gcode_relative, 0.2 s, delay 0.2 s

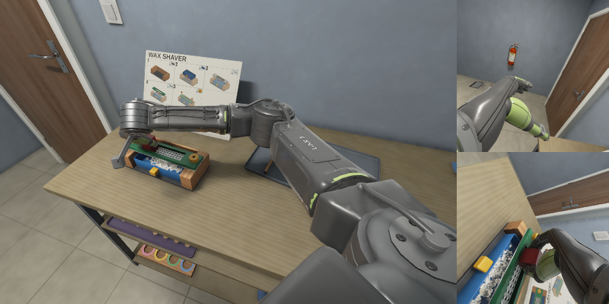R 638 -110 100, 28 -44 -85, 85 53 0, 30, tips 15 22 124, 23 67 125, 6 67 125, -10 43 56, -22 42 51. L 462 260 493, 78 -35 -52, -51 -84 -19, 96, tips 15 12 123, 21 -106 124, 4 -106 125, -13 -107 122, -28 -104 102. Base. Head -35 43. Camera 88 -46 520, 60 -41 -69, -57 -82 0

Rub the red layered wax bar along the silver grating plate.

T1 G91 G1 X-0.4 Y-0.8 Z12.6 A0.0 B0.0 C0.0 S14.6
T2 G91 G1 X0.7 Y0.1 Z-0.3
